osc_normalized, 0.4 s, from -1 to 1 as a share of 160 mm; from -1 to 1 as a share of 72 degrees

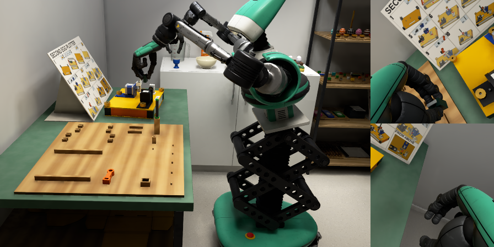R 461 -259 1053, 0 0 -100, 98 -20 0, 26, tips 15 26 124, 23 67 126, 6 67 125, -10 41 66, -22 39 60. L 564 194 1043, 0 2 -100, -99 12 0, 7, tips 15 -35 125, 24 -56 126, 6 -57 126, -10 -42 56, -22 -42 51. Base. Camera 447 1470 1378, -3 -92 -38, -100 2 3

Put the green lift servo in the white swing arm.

[0.000, 0.000, 0.000, 0.000, 0.000, 0.000, 0.46, 0.000, 0.000, 0.000, 0.000, 0.000, 0.000, 0.000, 0.000, 0.000, 0.000, 0.000, 0.000, 0.000, 0.000, 0.000, 0.141, -0.563, -0.055, 0.003, -0.001, 0.009, 1.00, 0.000, 0.000, 0.000, 0.000, 0.000, 0.000, 0.000, 0.000, 0.000, 0.000, 0.000, 0.000, 0.000, 0.000, 0.000, 0.000, 0.000, 0.000]
